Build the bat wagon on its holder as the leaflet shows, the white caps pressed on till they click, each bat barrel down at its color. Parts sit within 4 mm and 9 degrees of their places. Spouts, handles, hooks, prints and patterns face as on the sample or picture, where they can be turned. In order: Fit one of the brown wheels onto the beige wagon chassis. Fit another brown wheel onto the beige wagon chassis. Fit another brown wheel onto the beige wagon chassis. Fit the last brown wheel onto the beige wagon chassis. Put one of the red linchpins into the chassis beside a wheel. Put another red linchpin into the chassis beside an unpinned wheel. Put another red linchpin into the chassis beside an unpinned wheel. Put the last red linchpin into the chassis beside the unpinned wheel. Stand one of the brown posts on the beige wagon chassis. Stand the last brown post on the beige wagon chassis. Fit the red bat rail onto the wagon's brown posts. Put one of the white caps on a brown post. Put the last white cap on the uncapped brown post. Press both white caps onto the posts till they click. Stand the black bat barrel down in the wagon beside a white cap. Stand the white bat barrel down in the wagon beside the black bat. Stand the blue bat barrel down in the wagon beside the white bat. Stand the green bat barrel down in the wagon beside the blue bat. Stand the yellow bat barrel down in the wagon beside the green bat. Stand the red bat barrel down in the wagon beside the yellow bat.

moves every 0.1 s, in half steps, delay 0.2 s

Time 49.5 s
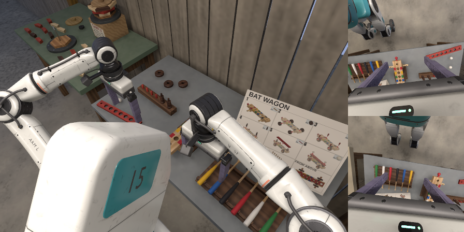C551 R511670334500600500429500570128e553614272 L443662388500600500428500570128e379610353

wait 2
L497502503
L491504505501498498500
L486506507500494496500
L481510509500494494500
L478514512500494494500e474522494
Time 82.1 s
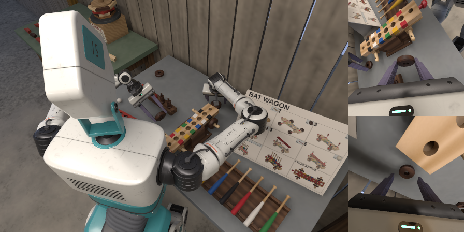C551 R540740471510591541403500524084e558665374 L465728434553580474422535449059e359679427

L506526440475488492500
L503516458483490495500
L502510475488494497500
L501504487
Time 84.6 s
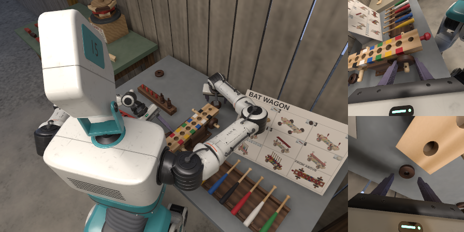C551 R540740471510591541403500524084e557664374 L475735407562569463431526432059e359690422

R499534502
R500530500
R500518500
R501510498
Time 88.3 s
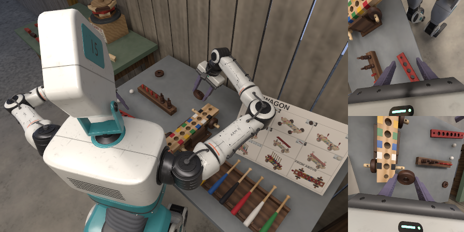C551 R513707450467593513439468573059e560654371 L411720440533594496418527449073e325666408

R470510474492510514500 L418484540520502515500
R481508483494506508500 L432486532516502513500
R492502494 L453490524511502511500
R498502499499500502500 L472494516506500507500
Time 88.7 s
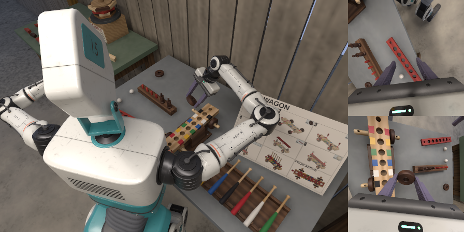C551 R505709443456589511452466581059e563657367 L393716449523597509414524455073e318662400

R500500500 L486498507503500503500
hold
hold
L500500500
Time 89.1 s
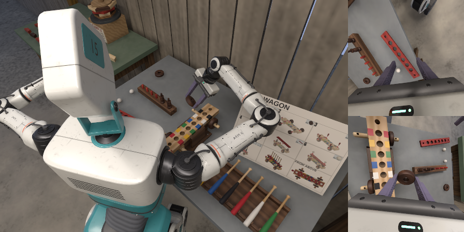C551 R504709443454588510453466581059e563658367 L387715452519597513413523456073e316661397

B500500499
B498500492
B496500480
L503498499 B494500465
R503500499 B491500452
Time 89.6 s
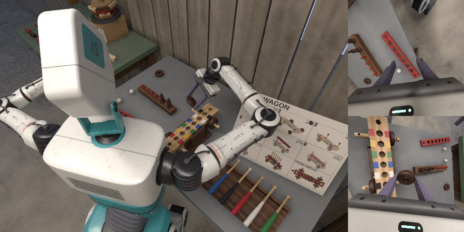C551 R506710441455589511454467582059e563658366 L389715453519597513412522458073e317661398

R503500499 L502500501 B489501441
L503500499 B488501433
R501498498500502500500 B487501429
B487501429
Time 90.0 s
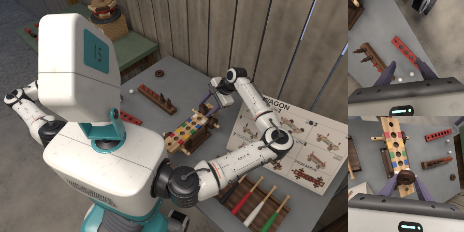C551 R521709425457589518467466588059e566658344 L408715455521597510407522472073e327661411

B488501431
B489501436
L499500502 B490500444
B492500456
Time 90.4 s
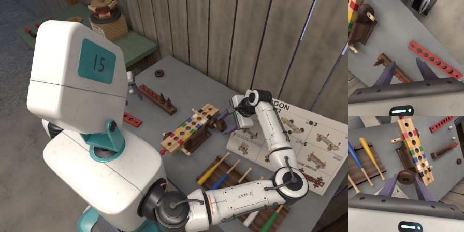C551 R538709400462588527488466593059e565658310 L434715453522597505403522492073e345661427

R499500502 B494500469
R498502504 B497500483
R497502503498498499500 L497500501
L497500501
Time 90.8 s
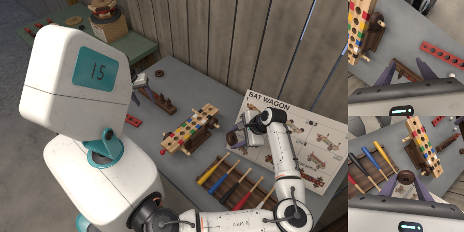C551 R545709384466588532499466594059e560658289 L448715449522597502403522504073e359661436

hold
hold
hold
R494502500499502502500 L500502511502500501510
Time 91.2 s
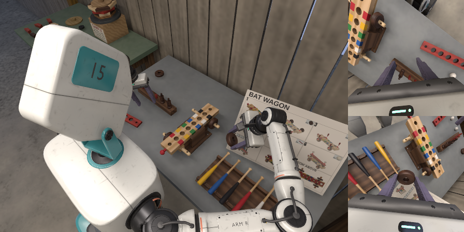C551 R545710384466589531499467594059e559658289 L448715449523597502403522504073e360661436

R487506499500504506500 L501506524506500500500
R477514497501510513500 L503512545510502502500
R467520495500514520500 L505518565514502502500
R458524496501516524500 L506522585518502503500
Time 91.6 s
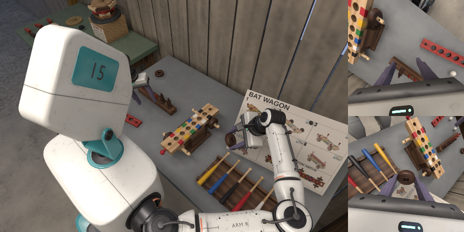C551 R543711384464588531502467594059e559658289 L448716453522597505403522505075e360661436

R450528494499518528500 L505524597523504503500
R448528494499520528500 L507526603524504504500
R448528494501522529500 L506526604524502504500
R448528494500520530500 L506526604524502504500
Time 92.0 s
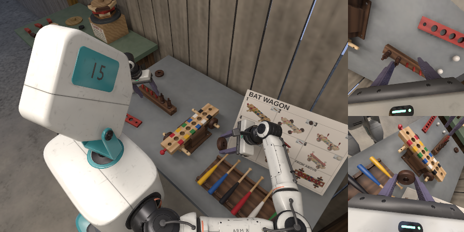C551 R534716382452580537520469593059e559664284 L449721472520596518402519511083e364663438

R450530494498520530500 L506524604525504502500
R450528494499520528500 L508524605525504502500
R450528494501520529500 L508524605525502502500e529512508
R453528493501520529500 L507524603525502502500e535510510
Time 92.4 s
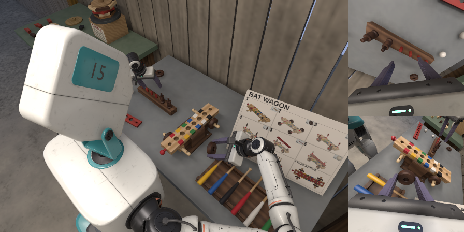C551 R522723381443568545541476588059e558671277 L451727495519592534402514516083e369666440

R451528493499520528500 L507522603524504504500e537512509
R450528494499522528500 L508524605524504504500e544518508
R452526495499520528500 L508522605525502502500e549518507
R460524496500518526500 L507522603525502502500
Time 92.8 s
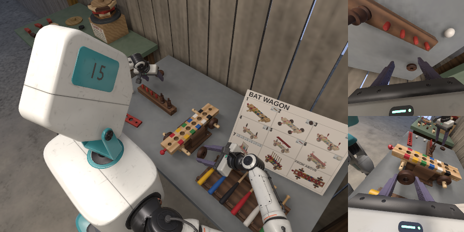C551 R512729380437556555558487580059e556677270 L453732517517586549402508520083e377669442

R467520495500514522500 L508520601525504502500
R476514496500510515500 L508520590523504503500
R486508498501506509500 L507516577519502501500
L505508554515500500500
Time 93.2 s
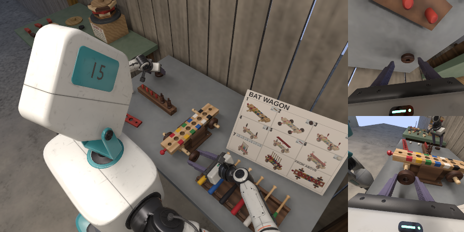C551 R503734379436544563569499572059e553683265 L454737539517577562403502524083e390673443

R498502499 L504504532509500499500
L503502514504500500500
R500500500
hold
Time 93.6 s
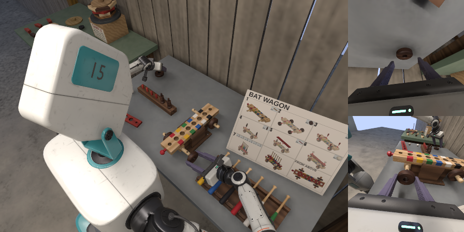C551 R502735379436542564571500571059e552684264 L455740549517571568403500524083e401676443

hold
R497498503
R493498506500502500500
R489498511
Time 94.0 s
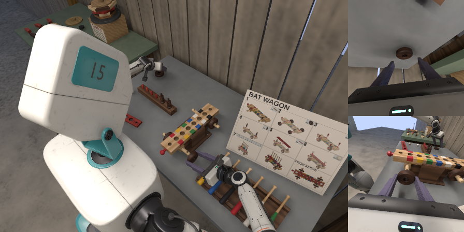C551 R502734379436542564571500571059e552684264 L455739549517571569403500524083e401677443

R483498515
R479500519
R477500523e505502528
R477500525e507500531
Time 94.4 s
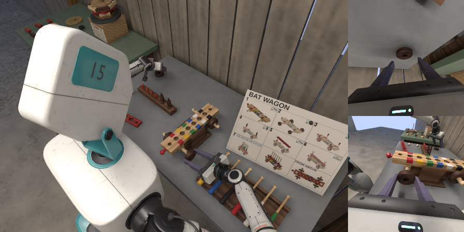C551 R499734382436542564571500570059e552685266 L455739549517571569403500524083e401677443

R477500525
R479500519
R485500515
R492498508
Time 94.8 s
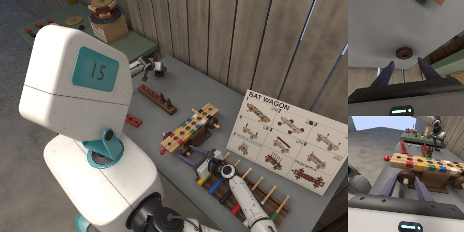C551 R494734387436542564571500570059e554685273 L455739549517571569403500524083e401677443

hold
hold
R500500500
hold
L500508500
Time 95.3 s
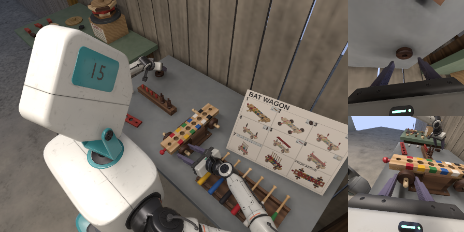C551 R493734389436542564571500570059e554685275 L455739549517571569403500524083e401677443

L502516501
L502526501
L500532500
L501530498
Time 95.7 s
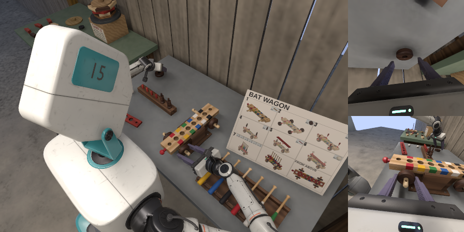C551 R492734389436542564571500570059e554686275 L455741549517571569403500524083e402677443

L502518501
L500508500
hold
hold
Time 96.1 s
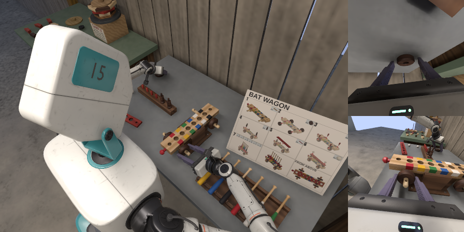C551 R492734389436542564571500570059e554686275 L455747550517571569403500524083e405680442

R500500500500500500514 L499500502500500500460
L500500500500500500460
L500500500500500500460
L500500500500500500460
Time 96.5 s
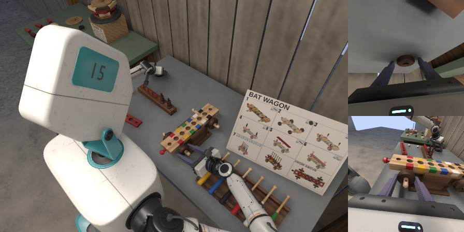C551 R492734389436542564571500570059e554686275 L455747550517571569403500524083e406680441

L500500500500500500490
L500500500500500500490
L500500500500500500490
hold
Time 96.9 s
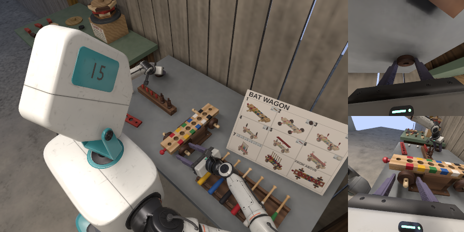C551 R492734389436542564571500570073e554686275 L456747549517571569403500524059e406680441

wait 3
R508498492 L500490500
R515494485 L502478496498500499500
R529490471501498498500 L508468482493498497500
R544486458500494496500 L518468462487496495500
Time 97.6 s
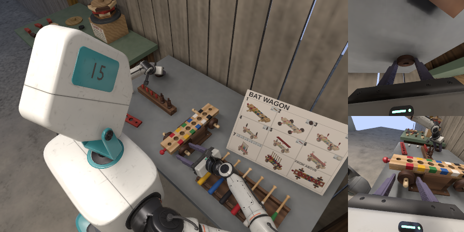C551 R493734388436542564571500570073e554685274 L456746549517571569403500524059e405680442

R557482448500488489500 L530474439480492492500e473476508
R565480443500482485500 L540484419472488488500
R572478441500478480500 L544490410469488487500
R575476440498474478500 L545490408467488486500
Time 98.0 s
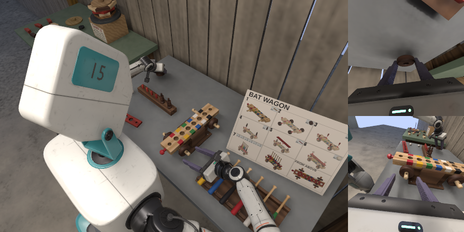C551 R502731380435545562568497573073e554681266 L459740541518576562402506521059e399676443

R577476439499472476500 L543490407467488486500
R578478437499472476500e504462484 L546490406466488488500
R578478437499474476500 L548490407466488488500
R580476438499474476500 L548488405467488486500e506492502
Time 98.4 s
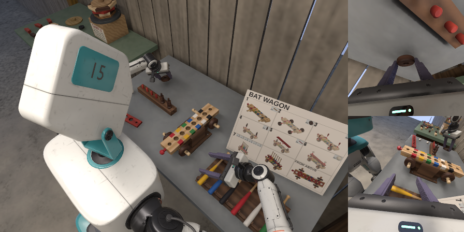C551 R518726366434556549552487584073e554674259 L469738522521587545402519508059e397674444

R580478438499472476500 L546488406467486486500
R580478438499472476500 L545488408469486487500
R580478438499474476500 L547490409469488487500
R579476440499474476500 L545488413467488486500
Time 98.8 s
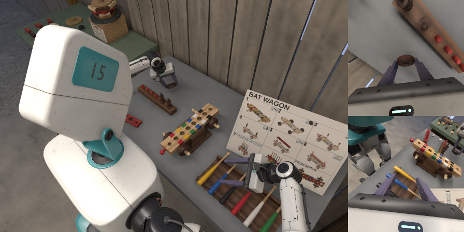C551 R535721352436568537531480593073e554668257 L479735501526593526404529493059e398673444

R573480446498476478500 L543490418467488486500
R560484456499480482500 L540494426469488487500
R541490469498486488500 L534498434469488487500e505510498
R525494482499492493500 L529500441469488487500e499510497
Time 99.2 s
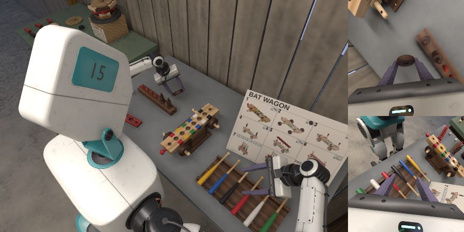C551 R552715339443578525510476597073e555664256 L488733482534594506409534476059e399675443

R511498494500496496500 L526502448469488487500
L525504456468488484500
L521506459468488484500
R500500500 L520508463469488487500
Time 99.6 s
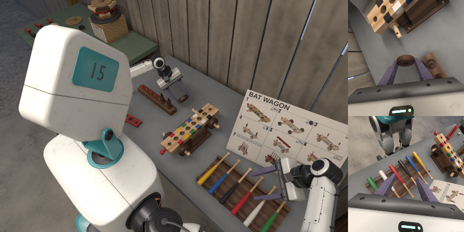C551 R558714334446582521501476597073e555663257 L495732469543590488415535460059e400678443

L522508464470488488500
L521506465470488488500
L518506468472488488500
L513504473476490490500
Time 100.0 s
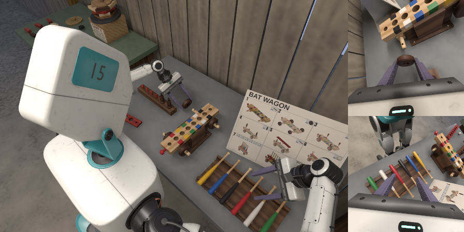C551 R558714334446582521501476597073e555663257 L500734460554580472423532444059e399683441

L510504480483494493500
L506502490491496496500
L502502494496498498500
hold
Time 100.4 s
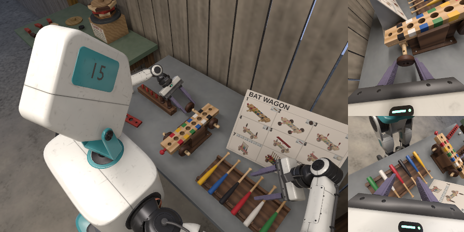C551 R558714334446582521501476597073e555663257 L503735454561570463430526433059e398688439

hold
hold
L503498499
L506498496
L512500488502500501500
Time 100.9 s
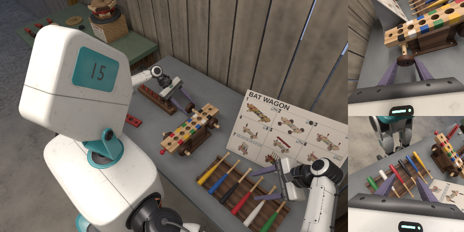C551 R558714334446582521501476597073e555663257 L503735454562569462431525432059e398689439

L516500483
L520502478
L523500475
L525500476
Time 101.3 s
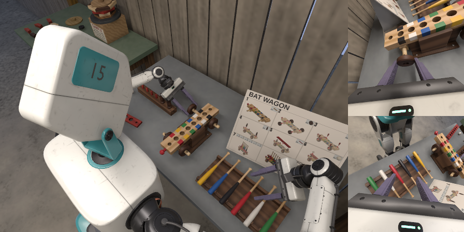C551 R558714334446582521501476597073e555663257 L506735451562569463431526433059e399689439

L523500477
L519500480
L515500485
L510500491
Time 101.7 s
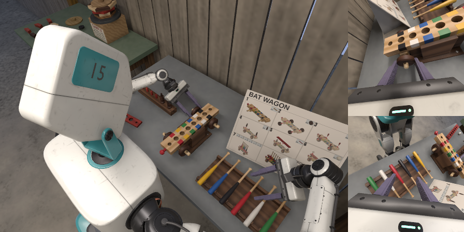C551 R558714334446582521501476597073e555663257 L511735446562569463431526433059e402690438

hold
hold
hold
L500500500499500502514
hold
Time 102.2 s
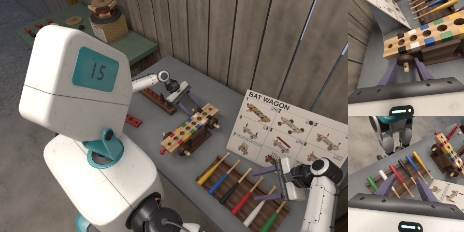C551 R558714334446582521501476597073e555663257 L513735444562569463431526433059e403690438

L500500500500500500500
hold
hold
hold
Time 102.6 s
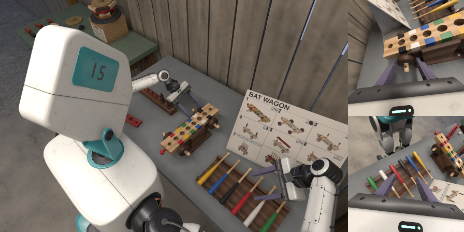C551 R558714334446582521501476597073e555663257 L513735444561569462431525433073e403690438

L495498502e494492504
L488494508
L477484519
L464474528501500503500
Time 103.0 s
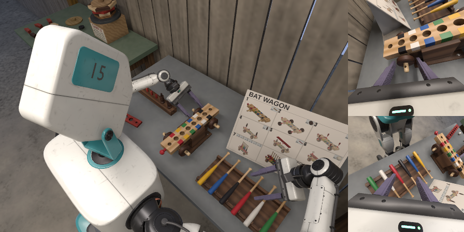C551 R558714334446582521501476597073e555663257 L513735444562569462431525432073e403690438

L454464537503500508460
L445454542507498514460
L439452546511496520460
L434454548512496522500
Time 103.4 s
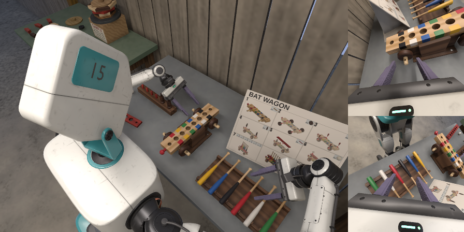C551 R558714334446582521501476597073e555663257 L505730450560571463430524433073e398686440

L431460551512498524500
L427468556512498524474
L421480558512496524500
L418490561512496524500e484464506
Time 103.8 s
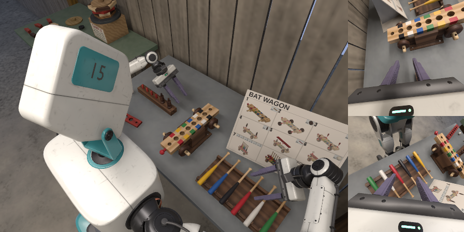C551 R558714334446582521501476597073e555663257 L491720461549583472428519433037e394677443

L417498563512498524500
L415502564512498522500
L415512562512496522500
L416520560512496524500
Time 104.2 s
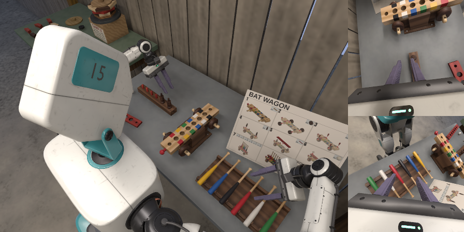C551 R558714334446582521501476597073e555663257 L474717474533592481427512432032e391669444

L421528558513498525500
L424536557513498525500
L431540551512496522500
L441542543511496520500
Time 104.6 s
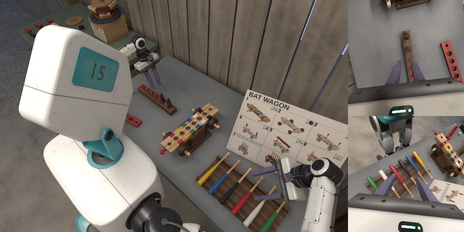C551 R558714334446582521501476597073e555663257 L456721488517598490427506431032e389667445

L456536532508498516500
L474524520506498511500
L487514510504500506500
L496506505
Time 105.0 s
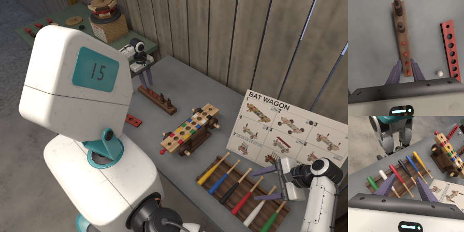C551 R558714334446582521501476597073e555663257 L443729497503600497429500430032e389668444

L499502502502500501500
hold
hold
L500506500
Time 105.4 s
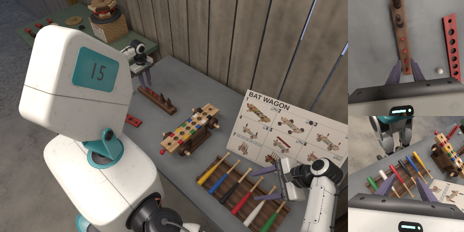C551 R558714334446582521501476597073e555663257 L441731499500600500429500430032e389668444

L501516498e496500498
L501528498e498502499
L500534500
L501532498
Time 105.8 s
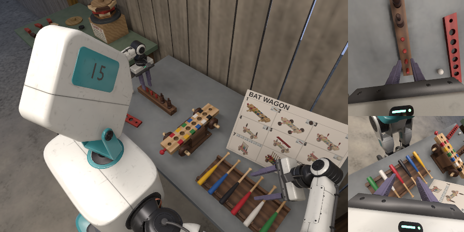C551 R558714334446582521501476597073e555663257 L441733498500600500429500430032e389669444

L502522501
L502510501
hold
hold
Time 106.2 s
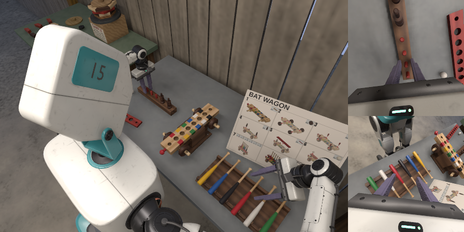C551 R558714334446582521501476597073e555663257 L441739498500600500429500430032e389670444

L500500500501500498468
hold
L498500499500500500500
hold
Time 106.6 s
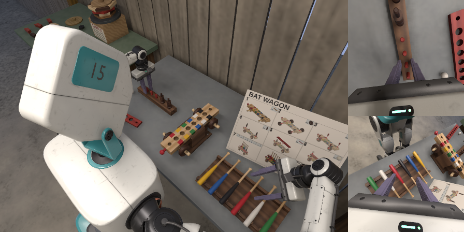C551 R558714334446582521501476597073e555663257 L441740498500600500429500430032e389671444

L500500500
hold
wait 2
L500488500
L500476500
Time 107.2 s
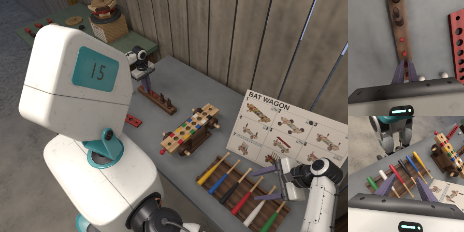C551 R558714334446582521501476597073e555663257 L441740498500600500429500430012e389671444

L500464500
L501456498
L507450494
L517450485
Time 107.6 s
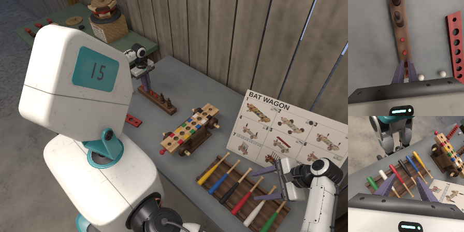C551 R558714334446582521501476597073e555663257 L441735498500600500429500430012e389669444

L539448469
L559448453
L568450446
L572452441e535480504
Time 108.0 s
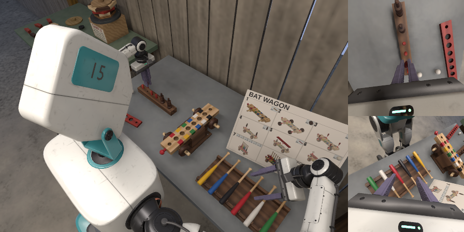C551 R558714334446582521501476597073e555663257 L446724495500600500429500430012e390666445

L573458439e542484503
L574466438e548492500
L576476438e553496498
L578482437e554492496
